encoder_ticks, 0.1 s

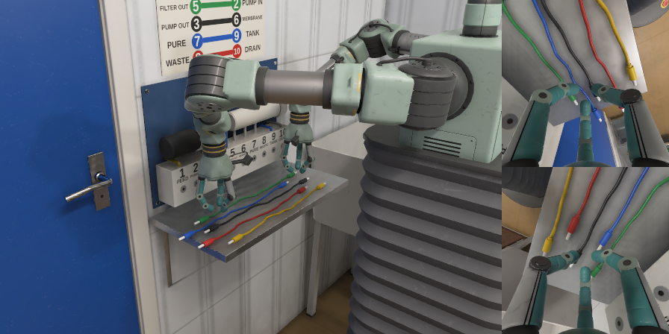R joints 96 21 -126 88 116 -64 82, 527 -126 63, 0 3 -100, 100 -4 -1, 23, tips 0 -20 147, 17 10 147, -17 9 147. L joints 95 33 -125 87 116 -67 70, 540 220 63, 0 -3 -100, -100 -3 0, 23, tips 0 20 146, 17 -10 146, -17 -10 146. Torso joints 461. Base. Camera -231 987 628, 60 -70 -39, -76 -65 -1
3137,2292,612,3051,3367,1320,2975,23,0,-20,147,17,10,147,-17,9,147,3124,2419,631,3032,3370,1288,2845,23,0,20,146,17,-10,146,-17,-10,146,461,0,0,2048

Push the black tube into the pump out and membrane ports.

3090,2281,615,3021,3328,1345,3003,23,0,-19,146,17,10,147,-17,10,147,3082,2402,629,2999,3348,1322,2866,24,0,20,146,17,-10,146,-17,-10,147,457,0,0,2048
